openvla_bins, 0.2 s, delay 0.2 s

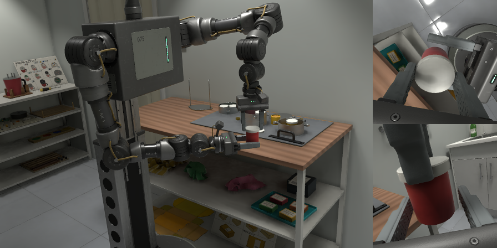R 258 65 1354, 100 -7 -1, 2 32 -95, 64. L 245 11 1336, 6 95 32, -100 7 0, 53. Base. Camera 1438, -7 -95 -32

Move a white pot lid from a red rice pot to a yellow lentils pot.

128 128 128 128 128 128 148 129 135 130 128 128 128 95 128 128 128
